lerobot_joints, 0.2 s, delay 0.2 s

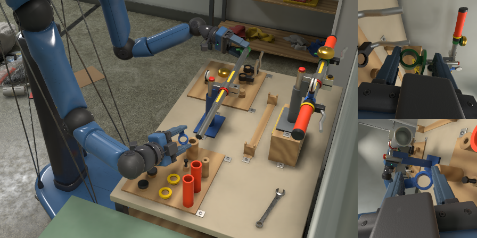R joints 28 25 81 81 -103 -12, 590 -246 135, 30 93 -20, 37 -31 -88, 49. L joints 21 0 116 46 -47 33, 613 294 145, 97 -19 -16, 10 -29 95, 57. Torso joints 632. Base. Camera 1016 -1218 1088, -32 70 -64, 91 40 -1
{"right_j1.pos": 28.3, "right_j2.pos": 25.3, "right_j3.pos": 81.2, "right_j4.pos": 81.4, "right_j5.pos": -103.2, "right_j6.pos": -12.1, "right_grip.pos": 52, "left_j1.pos": 21.1, "left_j2.pos": 0.1, "left_j3.pos": 115.8, "left_j4.pos": 46.2, "left_j5.pos": -47.2, "left_j6.pos": 33.4, "left_grip.pos": 60, "t1.pos": 632.3, "forward.pos": 0.0, "left.pos": 0.0, "turn_left.pos": 0.0}

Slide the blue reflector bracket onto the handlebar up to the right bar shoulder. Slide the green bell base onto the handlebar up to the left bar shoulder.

{"right_j1.pos": 30.9, "right_j2.pos": 32.6, "right_j3.pos": 68.7, "right_j4.pos": 88.8, "right_j5.pos": -94.6, "right_j6.pos": 6.2, "right_grip.pos": 42, "left_j1.pos": 21.6, "left_j2.pos": 1.7, "left_j3.pos": 114.2, "left_j4.pos": 61.1, "left_j5.pos": -45.2, "left_j6.pos": 37.9, "left_grip.pos": 50, "t1.pos": 632.3, "forward.pos": 0.0, "left.pos": 0.0, "turn_left.pos": 0.0}
